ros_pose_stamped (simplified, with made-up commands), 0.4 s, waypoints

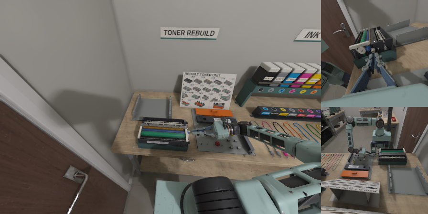R 396 -49 957, 0 96 -27, 100 0 0, 4. Base. Camera 1 142 1559, 71 6 -70, 8 -100 0
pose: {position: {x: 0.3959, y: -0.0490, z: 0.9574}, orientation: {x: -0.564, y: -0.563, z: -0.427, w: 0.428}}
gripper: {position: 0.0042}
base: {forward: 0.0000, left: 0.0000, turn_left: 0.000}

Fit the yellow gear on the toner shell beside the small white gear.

pose: {position: {x: 0.3957, y: -0.0407, z: 0.9573}, orientation: {x: -0.564, y: -0.563, z: -0.427, w: 0.428}}
gripper: {position: 0.0000}
base: {forward: -0.0001, left: 0.0000, turn_left: 0.000}
